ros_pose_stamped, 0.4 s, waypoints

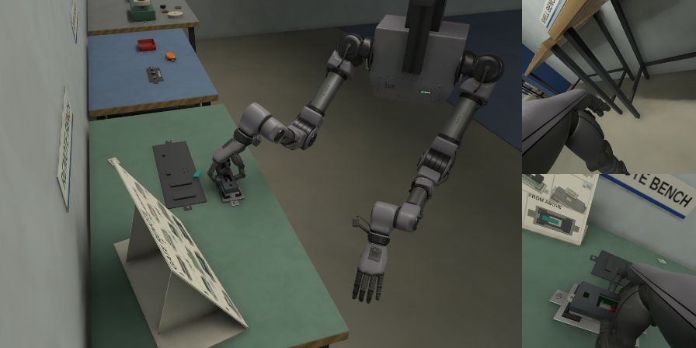R 600 -441 826, 14 13 -98, 53 -85 -4, 24, tips 15 20 108, 23 74 109, 5 45 63, -12 43 56, -28 40 51. L 623 27 596, 0 0 -100, -100 -1 0, 96, tips 15 12 123, 26 -105 124, 5 -106 125, -16 -106 122, -40 -102 103. Base. Camera 1644 136 1673, -75 -33 -57, -41 91 0
right_pose: {position: {x: 0.6004, y: -0.4408, z: 0.8261}, orientation: {x: -0.957, y: -0.273, z: -0.087, w: 0.043}}
right_gripper: {position: 0.0242}
right_thumb: {thumb_x: 0.0149, thumb_y: 0.0200, thumb_z: 0.1083}
right_index: {index_x: 0.0234, index_y: 0.0738, index_z: 0.1094}
right_middle: {middle_x: 0.0050, middle_y: 0.0446, middle_z: 0.0626}
right_ring: {ring_x: -0.0118, ring_y: 0.0426, ring_z: 0.0556}
right_little: {little_x: -0.0278, little_y: 0.0403, little_z: 0.0506}
left_pose: {position: {x: 0.6229, y: 0.0265, z: 0.5959}, orientation: {x: -0.709, y: 0.705, z: 0.000, w: 0.000}}
left_gripper: {position: 0.0960}
left_thumb: {thumb_x: 0.0150, thumb_y: 0.0120, thumb_z: 0.1231}
left_index: {index_x: 0.0259, index_y: -0.1054, index_z: 0.1244}
left_middle: {middle_x: 0.0050, middle_y: -0.1062, middle_z: 0.1253}
left_ring: {ring_x: -0.0161, ring_y: -0.1063, ring_z: 0.1217}
left_little: {little_x: -0.0397, little_y: -0.1020, little_z: 0.1032}
base: {forward: 0.0000, left: 0.0000, turn_left: 0.000}

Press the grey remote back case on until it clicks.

right_pose: {position: {x: 0.6004, y: -0.4408, z: 0.8221}, orientation: {x: -0.957, y: -0.273, z: -0.087, w: 0.043}}
right_gripper: {position: 0.0090}
right_thumb: {thumb_x: 0.0161, thumb_y: 0.0244, thumb_z: 0.1076}
right_index: {index_x: 0.0234, index_y: 0.0690, index_z: 0.1080}
right_middle: {middle_x: 0.0050, middle_y: 0.0446, middle_z: 0.0625}
right_ring: {ring_x: -0.0116, ring_y: 0.0422, ring_z: 0.0559}
right_little: {little_x: -0.0276, little_y: 0.0404, little_z: 0.0505}
base: {forward: 0.0001, left: 0.0000, turn_left: 0.000}
